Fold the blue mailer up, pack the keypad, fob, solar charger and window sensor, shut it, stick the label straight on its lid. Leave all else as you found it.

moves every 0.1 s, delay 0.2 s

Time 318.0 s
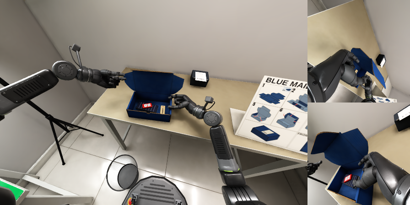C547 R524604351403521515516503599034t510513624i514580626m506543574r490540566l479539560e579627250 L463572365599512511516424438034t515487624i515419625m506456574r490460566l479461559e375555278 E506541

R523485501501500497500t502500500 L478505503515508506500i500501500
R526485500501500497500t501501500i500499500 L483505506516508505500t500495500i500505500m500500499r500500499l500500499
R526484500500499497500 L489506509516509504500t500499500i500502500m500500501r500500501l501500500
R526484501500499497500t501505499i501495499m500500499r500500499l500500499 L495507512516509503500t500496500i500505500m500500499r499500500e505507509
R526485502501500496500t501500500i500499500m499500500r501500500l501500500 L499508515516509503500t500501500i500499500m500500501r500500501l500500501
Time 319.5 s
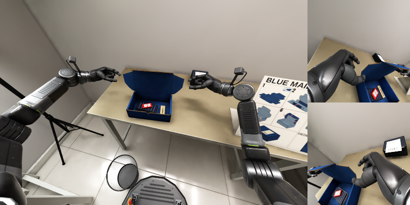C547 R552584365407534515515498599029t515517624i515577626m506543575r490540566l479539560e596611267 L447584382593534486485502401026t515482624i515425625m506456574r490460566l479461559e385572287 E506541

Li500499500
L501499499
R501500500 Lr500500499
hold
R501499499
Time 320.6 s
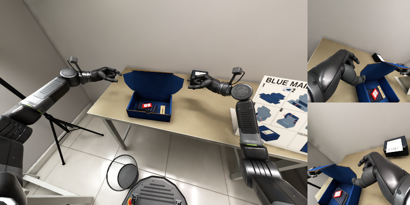C547 R549584366407534515515498599028t515517624i515576626m506543575r490540566l479539560e595611268 L450584381593534486484503401028t515483624i515424625m506457574r490460566l479461559e385572288 E506541

R488499500t499503500i499497500m500500501 L513499497t500498501i500503501m500500501r500500501l500500501
R491499500i500495500r499500500 L510499497t500497501
R492499500t500504500i500495500r499500500 L510499497t500497500i500504500
R493499500t500504500i500495500 L509498498t500495500i500506500e501496502
R495499500i500495500 L507498498t500495500
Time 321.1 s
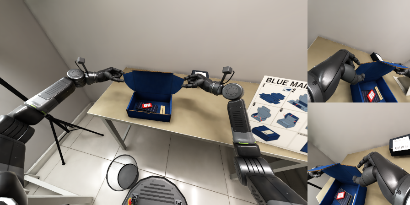C547 R542584367407534515515498599018t515523624i515570625m506543574r491540566l478539559e591612270 L457584380593534486484503401020t515478624i515429626m506457574r490460566l478461560e386573288 E506541

R497499500t500504500i500496500 L504498498t500496500i500505500
R498499499t500504500 Lt500496500i500504500
Rt500502499i500497499 Lt500495499i500506499m500500499r500500499l500500499
Rt500508498i501490497m500500498r500500498l501500499 L501498499t501487497i502514496m500500497r500500497l500500498
R501499499t500501500i500498500m500501500r501500500l501500500 Lt500497500i500502500m500499500r500499500l501500500
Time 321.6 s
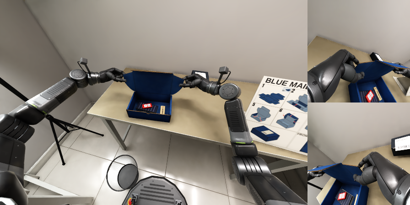C547 R539584368407534515515498599009t515529624i515563625m506543574r490540566l478539559e589612270 L460584380593534486484503401010t515471624i516437626m506457574r490460566l479461560e386572289 E506541

Rt500501501i500500501m500500501r500500501 Lt500502500i500499500m500500501r500500501
Rt500500501m500500501r500500501l500500501 Lt500496499i501505499m499500500r500499500l501500500
Rt501506498i501494498r500500499 Lt502484494i503517493m500500497r500500497l500500497
Rt500501500i499500500r500501500 Lt499501501i499497501m500500501r500500501l500500501
Rt500505499i500495499m500500499r500500499 Lt499502501i499497501m500500501r500500501l500500501
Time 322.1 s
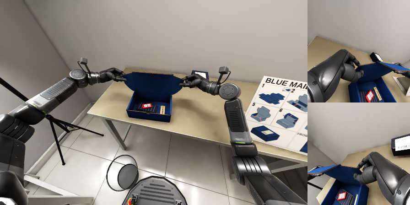C547 R539584368407534515515498599004t515532624i516560625m506543574r490540566l479539559e589612270 L460584380593534486484503401000t516464623i517446624m506456573r490459565l479461559e386572289 E506541

Rt501511497i502490496m500500497r500500497l500500497 Lt500497500i500502500m500500499r500500499l500500499
Rt502517494i503483493l501500497 Lt500502501i499496501m500500501r500500501l500500501
Rt499495502i499505502m500500501r500500501l500500501 Lt500501501i500498501r500500501l500500501
Rt500504499i500497499m500500501r500500502l500500501 Lt500499500i500501500m500500501r500500501l500500501
Rt501514494i502487494m500500498r500501499l500501499 Lt501488496i502512496m500500497r500500498l500500498
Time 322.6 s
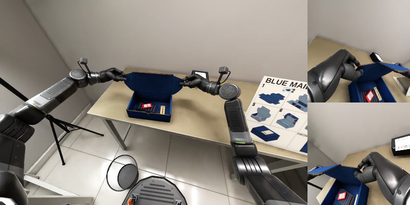C547 R539584368407534515515498599000t516539622i517553623m506544572r490540563l479539557e589612270 L460584380593534486484503401000t515463624i516444625m506456573r490460565l479461559e386572289 E506541

Rt502523491i504479490r500500497 Lt500500501i500499501m500501500r499500500l501500500
Rt502521491m500500497l501501497 Lt500495499i500504499m500501500r500500499
Rt502521491i504479490m500500497r500500497 Lt501485494i502514494m500500498r500499498l500499498
Rt503522490i504478489m500500497l500500498 Lt503475488i505524487m500500497r500500497l500500497
Rm500500497r500500497l500500498 Lm500500497r500500497
